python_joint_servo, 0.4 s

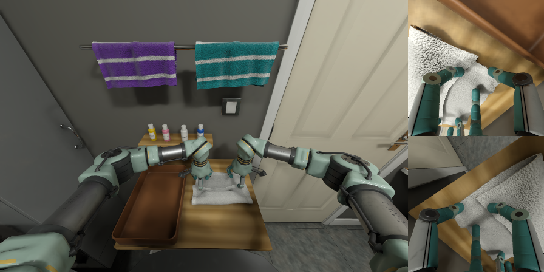R joints 77 34 -90 92 -136 96 91, 551 -172 26, 11 0 -99, -49 87 -5, 50, tips 0 -33 146, 28 16 146, -29 17 147. L joints 77 13 -89 83 -141 102 99, 542 15 25, 11 0 -99, 51 86 6, 50, tips 0 33 146, 28 -16 146, -29 -17 147. Torso joints 396. Base. Head 0 35. Camera 115 -1 598, 82 0 -58, 0 -100 0
right.servo_j([1.347, 0.585, -1.563, 1.608, -2.370, 1.683, 1.593])
right.gripper.move(0.050)
right.move_thumb(0.000, -0.033, 0.146)
right.move_index(0.028, 0.016, 0.146)
right.move_middle(-0.029, 0.017, 0.147)
left.servo_j([1.336, 0.222, -1.554, 1.457, -2.454, 1.777, 1.727])
left.gripper.move(0.050)
left.move_thumb(0.000, 0.033, 0.146)
left.move_index(0.028, -0.016, 0.146)
left.move_middle(-0.029, -0.017, 0.147)
torso.move(0.396)
base.move(0.000, 0.000, 0.000)
head.move(0.000, 0.610)

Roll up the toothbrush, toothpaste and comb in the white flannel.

right.servo_j([1.342, 0.610, -1.565, 1.679, -2.387, 1.694, 1.635])
right.move_thumb(0.000, -0.034, 0.147)
right.move_index(0.029, 0.016, 0.147)
left.servo_j([1.330, 0.240, -1.559, 1.530, -2.471, 1.792, 1.774])
left.move_index(0.028, -0.017, 0.147)
head.move(-0.002, 0.610)
